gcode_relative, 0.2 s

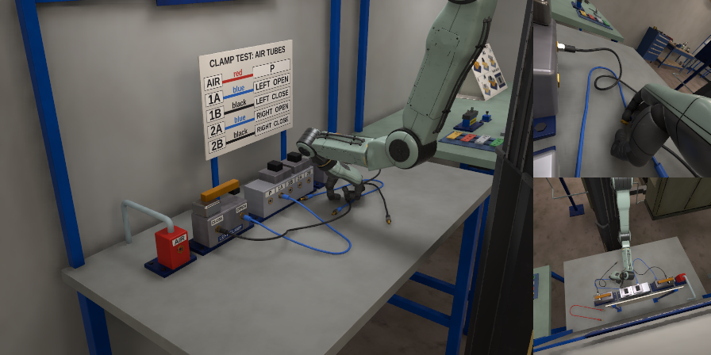R 293 -379 -2, 3 -15 -99, -98 -18 0, 10, tips 22 35 128, 23 78 131, 8 52 90, -14 49 80. Base. Camera 407 1104 689, 9 -92 -38, -100 -8 -2

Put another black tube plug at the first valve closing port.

G91 G1 X-0.6 Y0.0 Z-0.3 A0.0 B0.0 C0.0 S10.2
M100 (index) 0.3 -1.3 0.2
